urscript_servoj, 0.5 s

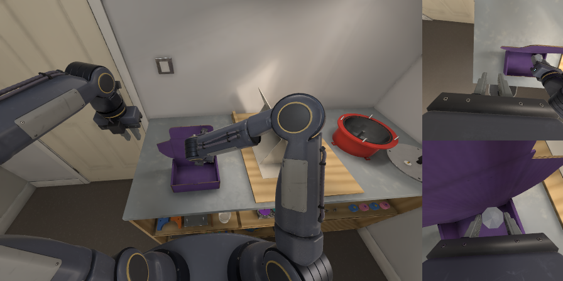R joints -19 46 22 105 -78 54 104, 485 -3 114, 46 -11 -88, -24 -97 0, 50. L joints 20 8 36 93 -27 78 19, 440 232 328, 17 0 -99, 0 -100 0, 24. Torso joints 545. Base. Head -4 48. Camera 51 -5 717, 67 -5 -74, -8 -100 0
servoj([-0.3230, 0.8063, 0.3920, 1.8401, -1.3547, 0.9420, 1.8205]) # right
rq_move(139) # right
servoj([0.3436, 0.1409, 0.6240, 1.6144, -0.4735, 1.3559, 0.3341]) # left
rq_move(199) # left
set_torso([0.545])
set_base([0.000, 0.000, 0.0000])
set_head([-0.0772, 0.8358])

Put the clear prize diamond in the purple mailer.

servoj([-0.3435, 0.9465, 0.3004, 1.8500, -1.5128, 0.8601, 2.0000]) # right
rq_move(158) # right
set_base([0.000, 0.000, -0.0001])
